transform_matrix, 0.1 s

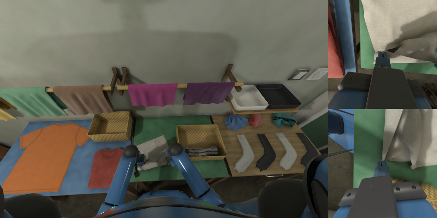R 341 -60 825, 1 7 -100, 91 41 4, 2. L 341 136 825, 1 -6 -100, -1 -100 6, 2. Base. Head -3 52. Camera 106 -4 1684, 62 -3 -78, -5 -100 0
right matrix: -0.416 0.909 0.008 0.341 0.907 0.415 0.071 -0.060 0.061 0.036 -0.997 0.825; gripper: 0.002
left matrix: 1.000 -0.007 0.009 0.341 -0.006 -0.998 -0.063 0.136 0.009 0.063 -0.998 0.825; gripper: 0.002
base: 0.000 0.000 0.000
head: -0.053 0.900

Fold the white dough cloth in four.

right matrix: -0.413 0.910 -0.036 0.324 0.907 0.415 0.073 -0.060 0.081 -0.003 -0.997 0.810; gripper: 0.000
left matrix: 0.999 -0.003 -0.044 0.325 -0.006 -0.998 -0.061 0.136 -0.043 0.061 -0.997 0.811; gripper: 0.000
